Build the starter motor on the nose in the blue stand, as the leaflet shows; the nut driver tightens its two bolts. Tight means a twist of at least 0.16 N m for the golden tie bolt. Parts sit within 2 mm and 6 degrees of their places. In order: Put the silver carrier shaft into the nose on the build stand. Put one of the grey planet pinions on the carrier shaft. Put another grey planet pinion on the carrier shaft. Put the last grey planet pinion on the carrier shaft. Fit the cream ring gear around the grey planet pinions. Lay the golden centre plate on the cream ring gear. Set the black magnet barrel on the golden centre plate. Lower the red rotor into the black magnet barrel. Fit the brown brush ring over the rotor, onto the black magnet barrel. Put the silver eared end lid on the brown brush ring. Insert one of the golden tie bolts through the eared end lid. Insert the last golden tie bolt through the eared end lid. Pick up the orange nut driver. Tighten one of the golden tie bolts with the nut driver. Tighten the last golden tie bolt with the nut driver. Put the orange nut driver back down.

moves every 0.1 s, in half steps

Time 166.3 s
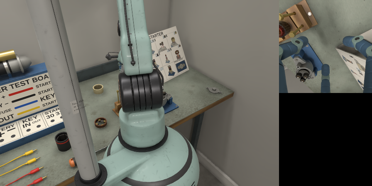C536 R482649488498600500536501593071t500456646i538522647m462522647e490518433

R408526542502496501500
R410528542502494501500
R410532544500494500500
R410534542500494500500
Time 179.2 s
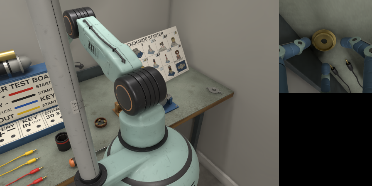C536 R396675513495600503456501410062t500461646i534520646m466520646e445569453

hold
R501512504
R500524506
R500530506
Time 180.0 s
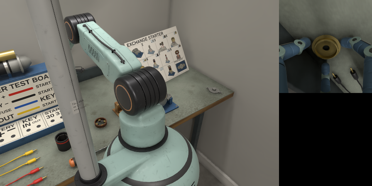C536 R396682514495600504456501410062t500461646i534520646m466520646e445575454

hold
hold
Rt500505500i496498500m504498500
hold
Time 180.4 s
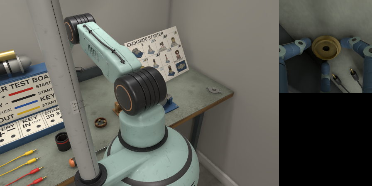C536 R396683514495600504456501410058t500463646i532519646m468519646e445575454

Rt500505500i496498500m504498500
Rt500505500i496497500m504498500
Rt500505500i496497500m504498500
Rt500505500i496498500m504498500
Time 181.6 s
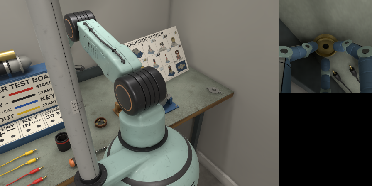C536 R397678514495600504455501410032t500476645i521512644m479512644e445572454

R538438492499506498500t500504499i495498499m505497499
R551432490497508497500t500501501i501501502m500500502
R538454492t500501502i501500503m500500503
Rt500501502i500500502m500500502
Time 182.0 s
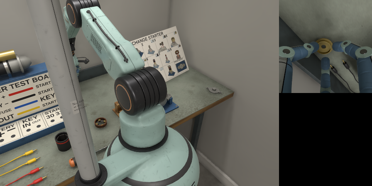C536 R405667512496600503452501412029t500478646i520512646m480511646e450558452

Rt500503501i498499501m503498501
R500500500500500500500t500505500i496498500m504498500
Rt500505500i496498500m504498500
R500500500t500505500i496497500m505497500
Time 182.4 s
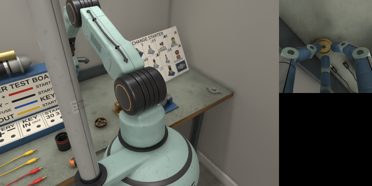C536 R405667512496600503452501412019t500483647i516510646m484509647e451558452

Rt500505500i496498500m505497500
Rt500505500i496498500m505497500
Rt500505500i496498500m505497500
Rt500505500i496497500m505497500
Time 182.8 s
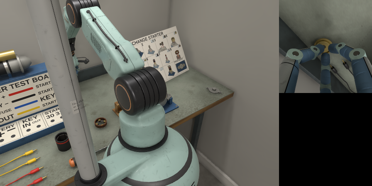C536 R405667512496600503452500412008t500489647i512507647m490506647e451558452

Rt500505500i496497500m505497500
Rt500505500i496497500m505497500
R498500501t500495500i503502500m494503499
R482504503500498500500t500481500i514509500m483509499
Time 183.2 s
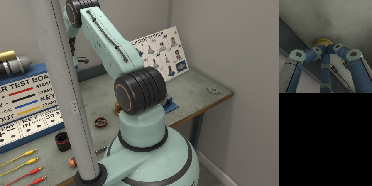C536 R405667512496600503452500412006t500490647i510506647m491505647e450559452

R467512507501496498500t500468501i525514500m478512499
R460524509501494498500t500477499i521512500m478513500
R462532508501494498500t500486499
R476532503501496498500t500496499
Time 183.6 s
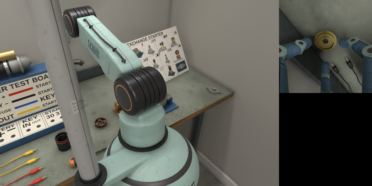C536 R397672514498600503456501410059t500462647i533519647m468519647e446568453

R489526501
R496516501500498500500
hold
hold
hold
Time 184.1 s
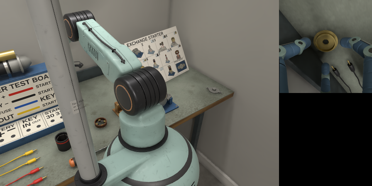C536 R396675514498600503457501410062t500461647i534519647m466520647e445572453

R500514500
R499526502502500501500
R499532502
R499526502
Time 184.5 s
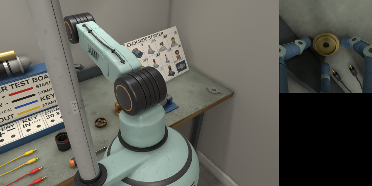C536 R396680514498600503457502410062t500461647i534519647m466520647e444575454

R500522500
R500516500
hold
hold
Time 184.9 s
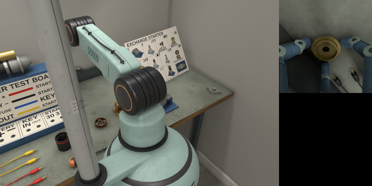C536 R396683514498600503457502410062t500461647i534519647m466520647e444577454

hold
Rt500505500i495498500m504498500
hold
Rt500506500i495497500m504497500
Rt500506500i496497500m504497500
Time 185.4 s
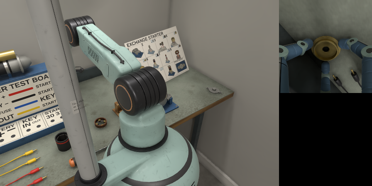C536 R396683514498600503457502410053t500466647i529517647m469518647e444577454

Rt500506500i496497500m504498500
Rt500506500i495497500m504498500
Rt500500499i495497500m501499500
R500502500i495497500m500500499
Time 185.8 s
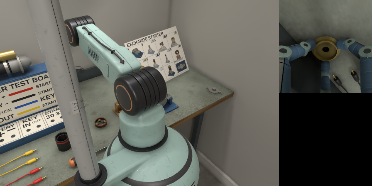C536 R396683514498600503457502410046t500471647i527516647m472516647e444577454

Rt500505499i496498499m504498499
Rt500510498i492495497m510495497
Rt500514496i487492494m515492495
Ri486492494m516491495
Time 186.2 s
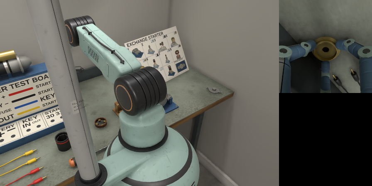C536 R396683514498600503457502410044t500472647i525515647m472516646e444577454

R500494500
R502480501500502500500i485491493
R513460498500504500500t500508498i488493495m510494496
R529444494498504499500t500504499i493496498m506497498
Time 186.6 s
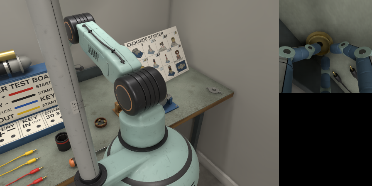C536 R397678514498600503455502411018t500482643i514508642m485509643e445573453

R547432491498506499500t500504500i497498500m503498499
R560428489498508499500t500498503i504503505m497502504
R544452492498506499500t500498503i503502504m497502504
Rt500500502i502501503m498501503
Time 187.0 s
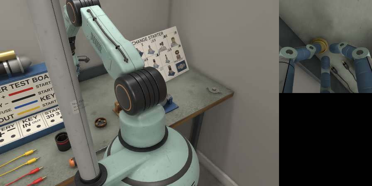C536 R407665512498600503451502413018t500483645i514508645m484509644e451557451

R500502500t500503501i498499501m502499501
Rt500504500i497498500m503498500
Rt500504500i496498500m504498500
Rt500505500i496498500m504498500
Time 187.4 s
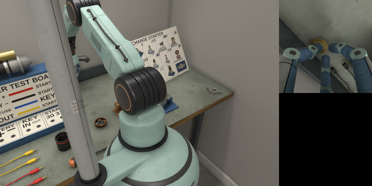C536 R407665512498600502451501413014t500486646i513508646m485508646e451557451

Rt500504500i496498500m504498500
Rt500504500i496498500m504498500
Rt500505500i496497500m504498500
Ri496497500m504498500
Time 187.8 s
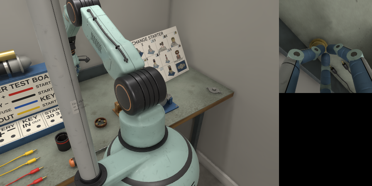C536 R407665512498600502451501413004t500491646i509505647m490506646e451557451

Rt500505500i496497500m504497500
R494508505502498501500i496497500m504497500
R485520508m505497500
R475532513504496501500t500505498i494496497m505497498
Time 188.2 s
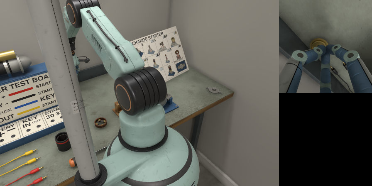C536 R406667513498600503452502412000t500493648i507504648m493505648e450559452

R468540518505494504500t500506497i493496496m506497496
R468544518505494504500m505497497
R470544516505494504500m505497497
R480540511i493495496m506496497
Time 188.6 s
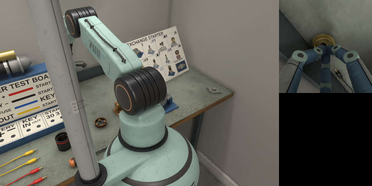C536 R399676517496600506456504410000t500494648i506504648m493505647e447570454

R490534505
R497528503i493496496
R499520502t500505497i494496496
R500510500m505497497
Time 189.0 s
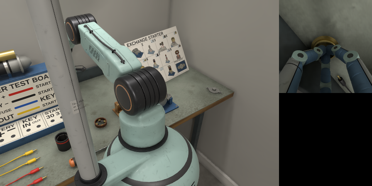C536 R397682518495600507456504410000t500494647i506504648m493504647e445576455

hold
R500504500i494497497
hold
Rt500505498
R502504499
R507502496499500498500t500504497
R512502493t500504497
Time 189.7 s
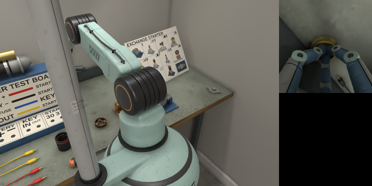C536 R398682518495600507456504410000t500493647i506504647m493504647e446575455

R517502491496500499500i495498497
R524502490496500499500
R526502489497500497500
R527500487495500496500t500504498
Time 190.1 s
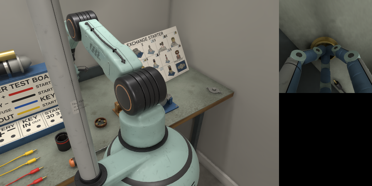C536 R402683515497600504456503410000t500493647i506504647m493504647e447572455

R527500485495500496500m505497497
R525500487497500497500
R522500490497500497500
R516500494
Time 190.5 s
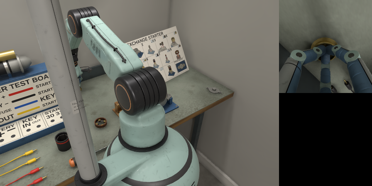C536 R408683512499600501456501410000t500493647i506504647m493504647e449569455

R512500495498500499500
R505496497498500499500
R502492499
R500484500
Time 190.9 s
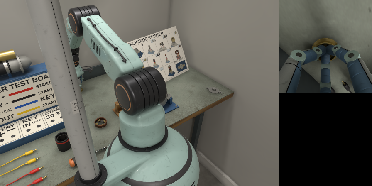C536 R410682512500600500456500410000t500493647i506504647m493504647e450568455

R500478500
R500484500
hold
Rt500503498i495498497
hold
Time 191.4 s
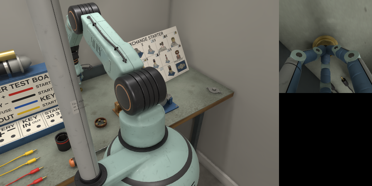C536 R410679512500600500456500410000t500493646i506504647m493504647e450565455

hold
R498490501t500497500i501502500m499501499
R498478501t500481501i515510501m486508500
R497472503t500469500i527516500m475515500
R497478503t500476499i526515500m475514500
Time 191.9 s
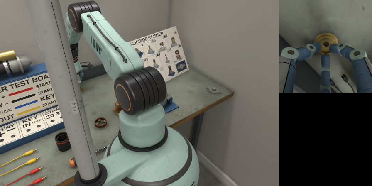C536 R409676512500600500456500410017t500482647i513509647m487508646e450563454

R497494503t500484499
R499510502i507504500
R500512500i502501500
Rt500499500i501499500m499501500
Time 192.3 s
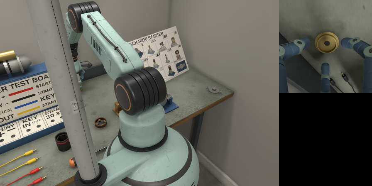C536 R409675513500600500456500410063t500460646i534521647m466519646e450564454

hold
Rt500501500
Ri499499499
R498510499
R497522497
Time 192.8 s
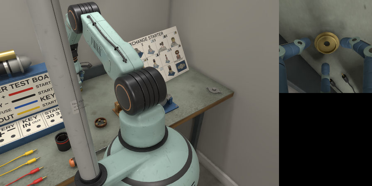C536 R409677512500600500456500410062t500461646i533520646m466520646e450565454

R495528496
R497526497
R499524498
R498516499
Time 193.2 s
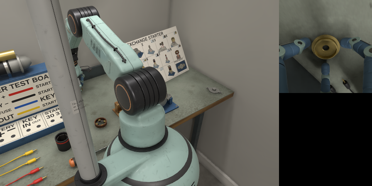C536 R408682512500600500456500410062t500461646i533519646m466520646e449569455

R500510500
hold
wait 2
Rt500505500i496498500m504498500
hold
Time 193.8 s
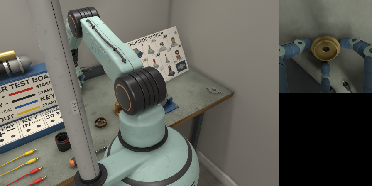C536 R408683512500600500456500410062t500461646i533519646m466520646e449569455

Rt500505500i496498500m504498500
Rt500505500i497498500m504498500
Rt500505500i497498500m504498500
Rt500505500i497498500m504498500
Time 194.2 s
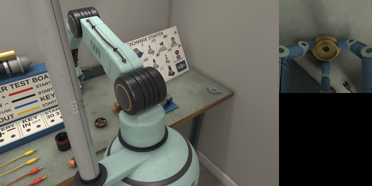C536 R408683512500600500456500410048t500469646i528517646m471517646e449569455

Rt500505500i497498500m504497500
Rt500499500i501500500m501499500
Rt500503499i496497499m504497499
Rt500508497i490494496m510494496
Rt500512496i486492495m514492495
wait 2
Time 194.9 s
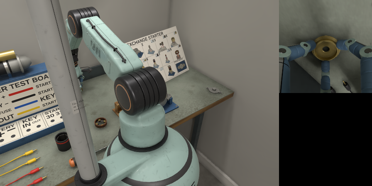C536 R408683512500600500456500410044t500471646i527516646m474515646e449569455

hold
R500498500m514492495
R500496500
R500492500
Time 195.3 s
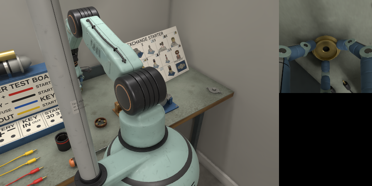C536 R408682512500600500456500410044t500472646i527516646m474515647e449569455

R500490500
R500488500
R500488500
R498492499
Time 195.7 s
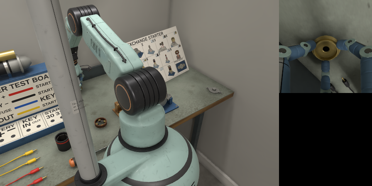C536 R408680512500600500456500410044t500472646i527516646m474515647e449567455

hold
R499498502
hold
Rt500510497m514493495
hold
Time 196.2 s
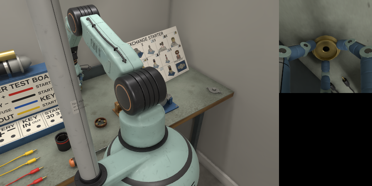C536 R408680512500600500456500410044t500472646i527516646m474515647e449567455

R502490499500502500500
R507474496500504500500
R523458492500510500500
R546450485500516500500
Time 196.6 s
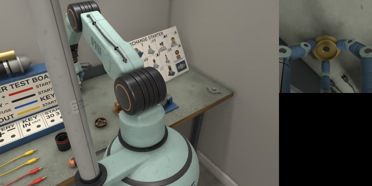C536 R410675511500600500453500412044t500472646i527516646m474516647e451562454

R569450477500522500500
R584452469499524498500
R591456467499526498500
R595460468498526499500
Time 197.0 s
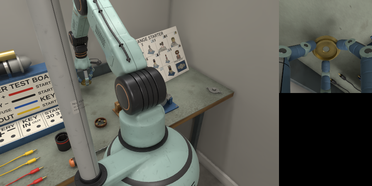C536 R427665505500600501438501421044t500472646i527516646m474516647e460545449

R597464468500526500500
R598466466500526500500
R598468466499526498500
R598470466499526498500
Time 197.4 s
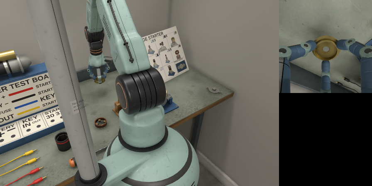C536 R448657498500600501424500435044t500472646i527516646m474516647e472532444

R598472466498524499500
R600474465498526499500t500509497i486492495m515493494
R602476466499526498500
R600478467499526498500
